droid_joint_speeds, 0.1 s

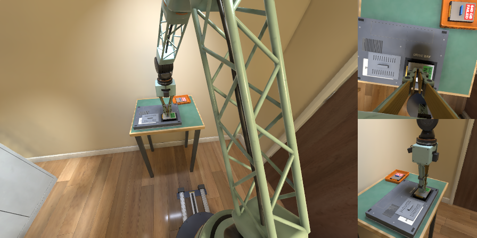R joints -15 33 106 0 41 14, 742 185 75, 0 0 -100, 1 -100 0, 5. Torso joints 41. Camera 63 198 628, 73 -10 -67, -14 -99 0

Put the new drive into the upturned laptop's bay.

[0.00, 0.04, 0.00, 0.00, -0.03, 0.00, 1.00, 0.000]
